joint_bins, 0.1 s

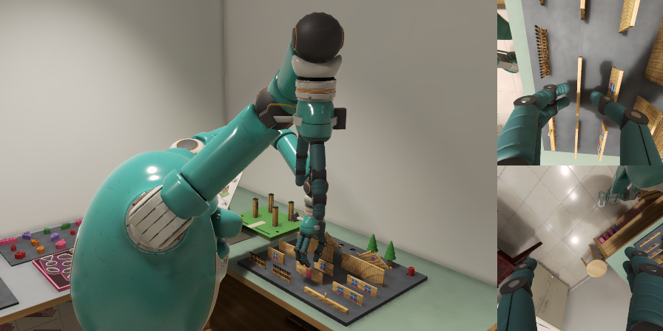R joints 143 16 84 86 49 115 3, 307 -436 525, 0 0 -100, 0 100 0, 126, tips 0 -75 146, 12 74 147, -12 74 147. L joints 101 69 -104 115 -86 61 103, 403 221 74, -4 -3 -100, 77 63 -4, 30, tips 0 24 145, 12 -23 147, -12 -23 146. Torso joints 473. Base. Camera 200 -1184 789, 1 96 -28, 100 -1 0

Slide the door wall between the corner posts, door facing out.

128 128 128 128 128 128 128 255 128 128 128 128 128 128 128 128 128 127 128 128 128 127 128 128 54 128 126 128 128 131 127 128 129 128 128 128 128 128
